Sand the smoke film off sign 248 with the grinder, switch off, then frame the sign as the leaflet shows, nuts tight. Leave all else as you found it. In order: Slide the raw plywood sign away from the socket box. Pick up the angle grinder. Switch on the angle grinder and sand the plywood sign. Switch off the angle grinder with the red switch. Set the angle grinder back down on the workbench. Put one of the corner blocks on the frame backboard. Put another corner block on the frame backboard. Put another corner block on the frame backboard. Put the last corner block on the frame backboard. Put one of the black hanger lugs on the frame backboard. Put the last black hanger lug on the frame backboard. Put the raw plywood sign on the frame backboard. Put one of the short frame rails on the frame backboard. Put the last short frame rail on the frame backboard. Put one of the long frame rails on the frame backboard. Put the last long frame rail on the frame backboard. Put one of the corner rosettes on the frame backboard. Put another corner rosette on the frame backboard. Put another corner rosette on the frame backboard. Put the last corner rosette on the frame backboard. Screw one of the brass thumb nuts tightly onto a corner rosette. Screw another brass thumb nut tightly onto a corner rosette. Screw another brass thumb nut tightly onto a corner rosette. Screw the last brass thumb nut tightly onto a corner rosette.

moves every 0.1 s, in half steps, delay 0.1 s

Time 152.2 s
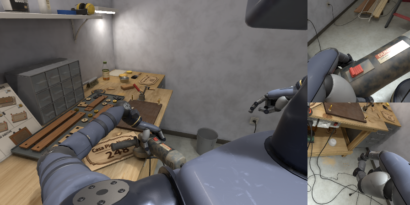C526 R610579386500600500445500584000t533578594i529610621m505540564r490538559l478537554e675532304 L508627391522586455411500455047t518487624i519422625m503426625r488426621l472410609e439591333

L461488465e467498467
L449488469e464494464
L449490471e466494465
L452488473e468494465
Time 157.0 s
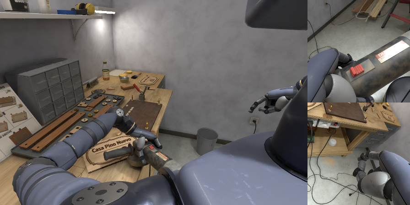C526 R609579385500600500445500584000t533578594i529610621m505540564r490538559l478537554e675532304 L504627380523585453411500455047t519487624i518422625m503427625r487429622l472412610e431592324

L543486523e529498531
L521476512e513492517
L503462503e501486509
L496446499t500466492l501500500e494478506
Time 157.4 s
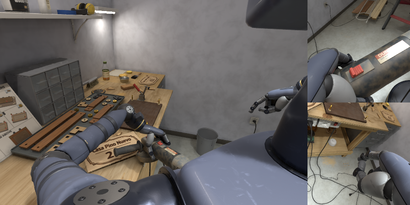C526 R610579385500600500445500584000t533578594i529610621m505540564r490538559l478537554e675532304 L511625385523585452411500455047t518487624i519422625m503426625r487429622l471411609e437592330

L498444499e494478506
L500464500e498486506
L502482501e497492501
Le499494502
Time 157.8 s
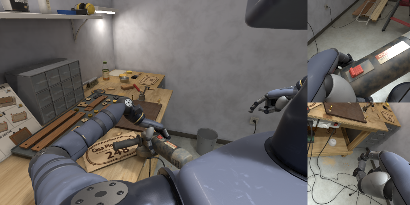C526 R609579385500600500445500584000t533578594i529610621m505540564r490538559l478537554e675532304 L511619385524585453411500455047t517487624i519422625m503426625r487428622l472410609e436589331

hold
hold
L499488497
hold
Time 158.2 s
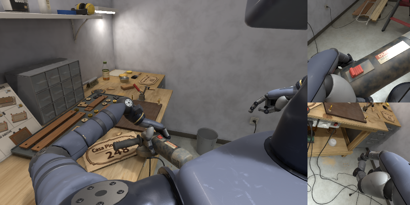C526 R609579385500600500445500584000t533578594i529610621m505540564r490538559l478537554e675532304 L511618385524585452411500455047t517487624i519422625m503426625r487428622l472410609e436589331

hold
L500464500
R497498497 L499442502
R480496502501496503500 L501444515
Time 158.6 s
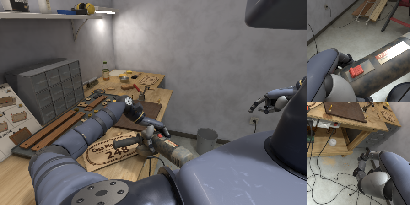C526 R609579385500600500445500584000t533578594i529610621m505540564r490538559l478537554e675532304 L511615385524585452411500455047t517487624i519422625m503426625r487428622l472410609e436589332

R460494511502494505500 L502464530501500503500
R436492524501492509500 L502472556502494505500
R417490530500490513500 L502470573506488506500
R425492527500490511500 L501474568508488507500e525468530
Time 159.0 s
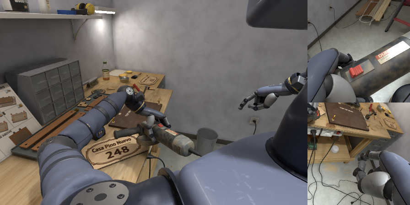C526 R598578389495600501441496581000t533578594i529610621m505540564r490538559l478537554e676537315 L511609394524586455412499452047t517487624i519422625m503426625r487428622l472410609e440584337

R443492518503494510500e479638614 L502480554506488506500e521472524
R449490512503496510500e462626601 L504482544506488506500e519480517
R440488513503494510500 L502478547508486507500e521478518
R422488522502490511500 L502476566511482510500e529470525
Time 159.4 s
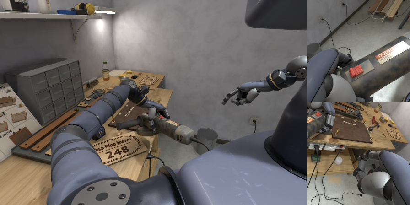C526 R584576395487599501438491578000t533578594i529610621m505540564r490538559l478537554e672564340 L512607407524589461417498444047t517487624i519422625m503426625r487428622l472410609e445579343

R407488529502488511500 L501476581513478511500e536462530
R404490532502488513500 L502476585511478510500e543460528
R407488529504488514500 L501476575511480510500e544458530
R409486525504488514500 L504478554509484510500
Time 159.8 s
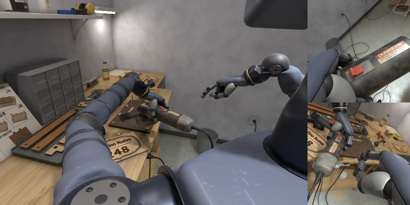C526 R563574402478597500432484572000t533578594i529610621m505540564r490538559l478537554e655578362 L512605425523593472427497432047t517486624i519422625m503426625r487428622l472410609e453573349

R416486521504490514500 L503478533506490506500
R435490517502492511500 L500482511503496503500
R459494509502496507500 L498486499
R483496500
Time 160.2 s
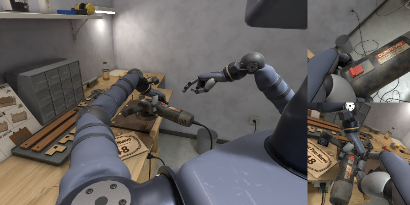C526 R546572408470595499429478567000t533578594i529610621m505540564r490538559l478537554e639582373 L513604432522595476431497427047t517486624i519422625m503426625r487428622l472410609e460569352

hold
hold
hold
hold
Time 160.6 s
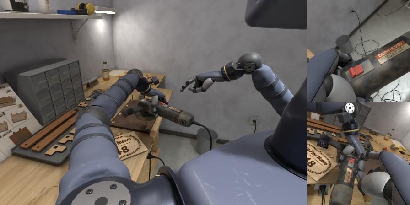C526 R545572408469595500429477567000t533578594i529610621m505540564r490538559l478537554e637582374 L513604432521595477431498427047t517486624i519422625m503426625r487428622l472410609e460569352

hold
R500496494 L498484495
L498482495
hold
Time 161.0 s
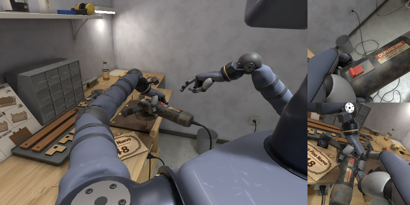C526 R545572408469595500429477567000t533578594i529610621m505540564r490538559l478537554e638582374 L512604432521595477431498427047t517486624i519422625m503426625r487428622l472410609e459569352

hold
hold
hold
hold
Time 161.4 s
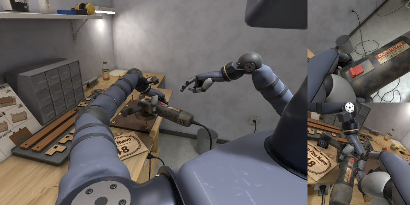C526 R545572408469595500429477567000t533578594i529610621m505540564r490538559l478537554e637582374 L512604432521595477431498427047t517486624i519422625m503426625r487428622l472410609e459569352

hold
hold
hold
hold
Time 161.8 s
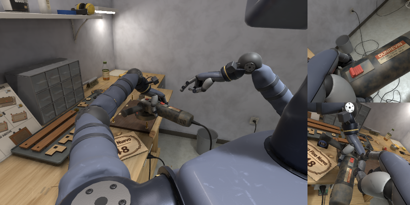C526 R545572408469595500429477567000t533578594i529610621m505540564r490538559l478537554e637582374 L512604432521595477431498427047t517486624i519422625m503426625r487428622l472410609e459569352

hold
hold
R493508502504498501500
R484520509509498503500
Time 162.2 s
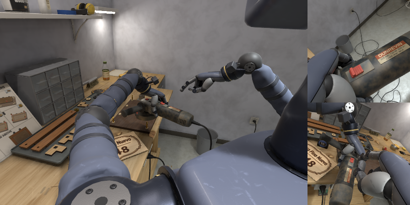C526 R544573409469595501429476566000t533578594i529610621m505540564r490538559l478537554e637583374 L512604432521595477431498427047t517486624i519422625m503426625r487428622l472410609e459569352

R475532517513498505500
R469544523516496503500
R465548526518496504500
R465546526520496505500
